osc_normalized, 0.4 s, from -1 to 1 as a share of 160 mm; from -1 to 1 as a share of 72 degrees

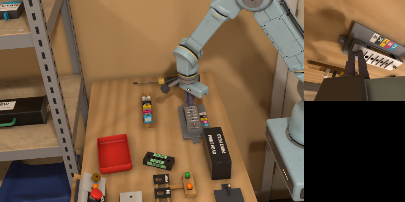R 452 -152 909, 0 -1 -100, -60 80 -1, 7. Base. Camera 592 1047 1755, -1 -82 -57, -100 5 -7

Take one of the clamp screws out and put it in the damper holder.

[0.011, 0.019, 0.004, 0.005, 0.005, 0.704, 1.00, 0.000, 0.000, 0.000]
